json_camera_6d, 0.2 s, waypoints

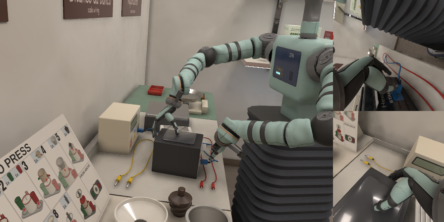R -1 91 1157, 21 95 -21, -95 26 19, 71, tips 12 -3 104, 18 81 105, 3 81 105. L 173 168 1148, -45 75 49, -34 36 -87, 14, tips 13 -20 104, 13 -58 105, 5 -37 62. Base. Camera 574, 8 -95 -31
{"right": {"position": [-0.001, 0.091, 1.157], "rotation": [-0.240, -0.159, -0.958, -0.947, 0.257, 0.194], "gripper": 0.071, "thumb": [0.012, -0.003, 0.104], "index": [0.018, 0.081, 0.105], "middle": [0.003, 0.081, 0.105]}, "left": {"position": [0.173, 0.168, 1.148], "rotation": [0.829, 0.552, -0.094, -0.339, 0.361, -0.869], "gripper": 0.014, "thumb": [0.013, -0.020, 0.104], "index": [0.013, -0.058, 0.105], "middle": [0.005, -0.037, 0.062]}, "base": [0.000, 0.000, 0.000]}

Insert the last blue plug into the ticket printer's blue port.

{"right": {"position": [0.005, 0.099, 1.158], "rotation": [-0.239, -0.161, -0.958, -0.946, 0.261, 0.192], "gripper": 0.057, "thumb": [0.012, -0.003, 0.104], "index": [0.018, 0.078, 0.105], "middle": [0.003, 0.069, 0.104]}, "left": {"position": [0.176, 0.167, 1.148], "rotation": [0.825, 0.558, -0.092, -0.340, 0.361, -0.868], "gripper": 0.014, "thumb": [0.013, -0.021, 0.104], "index": [0.013, -0.058, 0.105], "middle": [0.005, -0.037, 0.063]}, "base": [0.000, 0.000, 0.000]}
